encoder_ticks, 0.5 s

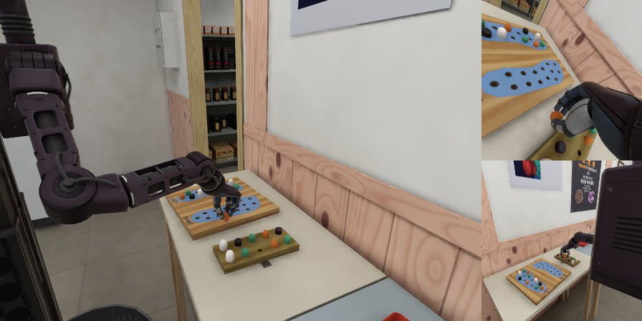R joints -4 48 1 99 55 -57 -12, 437 -348 87, 0 -1 -100, 96 29 0, 13, tips 13 27 104, 20 51 105, 4 52 105, -8 35 48, -18 34 43. Torso joints 788. Camera 100 -945 491, 52 79 -33, 83 -55 -2
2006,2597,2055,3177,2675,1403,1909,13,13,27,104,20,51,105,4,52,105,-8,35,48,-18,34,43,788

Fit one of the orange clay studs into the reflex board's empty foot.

1962,2479,1997,3385,2411,1304,2150,0,14,42,99,19,45,103,4,43,101,-8,36,47,-18,35,42,788
